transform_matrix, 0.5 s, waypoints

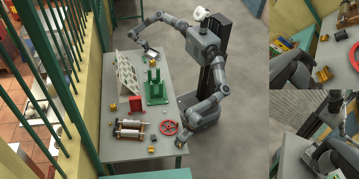R 366 -465 37, -17 27 -95, -58 75 32, 0, tips 17 43 123, 24 58 124, 6 55 124, -13 52 121. L 602 636 60, 1 0 -100, -96 -26 -1, 48, tips 17 -14 123, 27 -79 124, 6 -79 124, -13 -40 67. Base. Camera 1110 1358 1547, -20 -65 -73, -92 38 -9
right matrix: -0.799 -0.577 -0.170 0.366 -0.601 0.752 0.269 -0.465 -0.027 0.317 -0.948 0.037; gripper: 0.000; thumb: 0.017 0.043 0.123; index: 0.024 0.058 0.124; middle: 0.006 0.055 0.124; ring: -0.013 0.052 0.121
left matrix: 0.264 -0.964 0.009 0.602 -0.964 -0.264 0.000 0.636 0.003 -0.008 -1.000 0.060; gripper: 0.048; thumb: 0.017 -0.014 0.123; index: 0.027 -0.079 0.124; middle: 0.006 -0.079 0.124; ring: -0.013 -0.040 0.067
base: 0.000 0.000 0.000

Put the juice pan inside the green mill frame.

right matrix: -0.799 -0.577 -0.171 0.366 -0.601 0.752 0.272 -0.465 -0.028 0.320 -0.947 0.024; gripper: 0.001; thumb: 0.017 0.047 0.121; index: 0.024 0.055 0.123; middle: 0.006 0.054 0.124; ring: -0.013 0.051 0.120
left matrix: 0.264 -0.964 0.009 0.602 -0.965 -0.264 -0.001 0.636 0.003 -0.008 -1.000 0.061; gripper: 0.049; thumb: 0.017 -0.014 0.124; index: 0.026 -0.079 0.124; ring: -0.013 -0.040 0.066
